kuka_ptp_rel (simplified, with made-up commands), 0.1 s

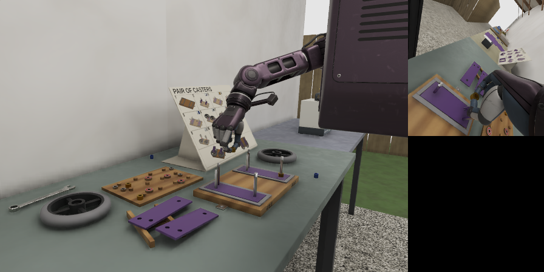R joints 89 67 -109 121 107 -45 -49, 367 -151 121, 0 0 -100, 0 100 0, 4, tips 15 27 90, 15 50 92, 5 38 54, -8 35 48, -18 34 44. Torso joints 702. Base. Camera 28 445 307, 57 -80 -21, -81 -58 1

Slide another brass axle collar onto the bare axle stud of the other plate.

PTP_REL {A1 -0.38, A2 0.67, A3 -0.87, A4 2.37, A5 -0.72, A6 -0.56, A7 -2.32}
GRIP(0.0)
